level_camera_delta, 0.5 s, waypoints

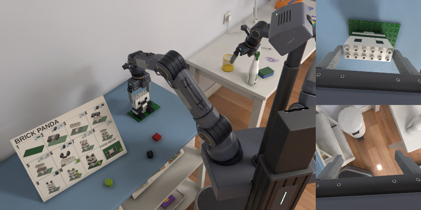R 407 974 1397, -19 92 34, 87 1 49, 110. L -125 1070 1228, 0 100 0, 71 0 71, 104. Base. Camera 1193, -2 68 73, 100 3 0

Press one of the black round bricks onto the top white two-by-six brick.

R500500500 L554478497500506500497 B500500500
